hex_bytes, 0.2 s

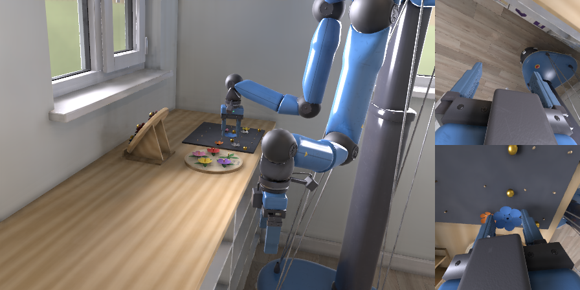R 89 544 1630, 0 100 1, 100 0 1, 51. L 150 510 795, 0 100 0, 0 0 100, 94. Base. Camera 603, 2 35 94, 100 -6 0

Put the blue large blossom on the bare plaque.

52A7CE7F97F17F48CD80F800800800800800800000800800800
